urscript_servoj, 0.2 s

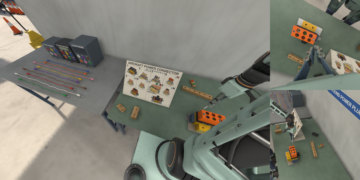R joints 3 7 -27 120 5 54 -72, 362 -174 239, 0 1 -100, -63 78 1, 8. Torso joints 412. Base. Camera -11 159 699, 55 20 -81, 33 -94 0
servoj([0.0478, 0.1298, -0.4748, 2.0932, 0.0877, 0.9425, -1.2488])
rq_move(239)
set_torso([0.412])
set_base([0.000, 0.000, 0.0000])

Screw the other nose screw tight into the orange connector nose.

servoj([0.1359, 0.1743, -0.5190, 2.0103, 0.1134, 0.9878, -1.3327])
rq_move(255)
set_base([0.000, 0.000, 0.0002])
